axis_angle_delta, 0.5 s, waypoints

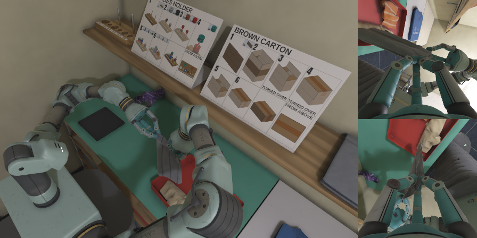R 439 -106 345, 5 24 -97, -100 4 -4, 0, tips 0 -9 148, 2 5 147, -8 5 148. L 442 21 343, 14 -91 -39, 70 -20 69, 0, tips 0 5 148, 5 -3 148, -9 -8 148. Base. Camera 47 -437 1043, 53 46 -71, 70 -71 6

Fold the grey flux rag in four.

right position: -0.1 -4.5 0.1; rotation: -0.92 0.32 0.23 0.2; gripper: 3.9; thumb: 0.0 3.0 -2.1; index: -3.0 -2.1 -3.1; middle: 3.3 -2.0 -3.0
left position: -0.2 -4.7 0.1; rotation: -0.06 0.87 0.49 8.8; gripper: 4.4; thumb: 0.0 -3.1 -2.2; index: -3.5 2.0 -3.3; middle: 3.5 2.3 -3.2
base: 0.0 0.0 0.0
